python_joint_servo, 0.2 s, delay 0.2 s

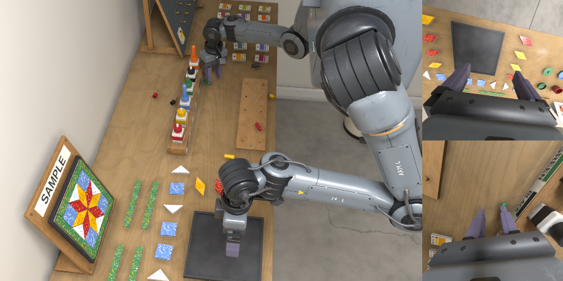R joints 1 9 37 71 -30 -76 45, 356 -501 29, 1 0 -100, 80 60 1, 35. L joints -36 7 -1 136 28 -101 -23, 220 290 209, 0 0 -100, 0 100 0, 94. Torso joints 695. Base. Camera 218 822 1119, 7 -67 -74, -99 -11 0
right.servo_j([0.019, 0.163, 0.638, 1.242, -0.519, -1.319, 0.783])
right.gripper.move(0.035)
left.servo_j([-0.633, 0.122, -0.020, 2.371, 0.490, -1.755, -0.395])
left.gripper.move(0.094)
torso.move(0.695)
base.move(0.000, 0.000, 0.000)

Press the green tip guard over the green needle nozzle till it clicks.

right.servo_j([0.013, 0.222, 0.617, 1.240, -0.759, -1.317, 0.541])
right.gripper.move(0.020)
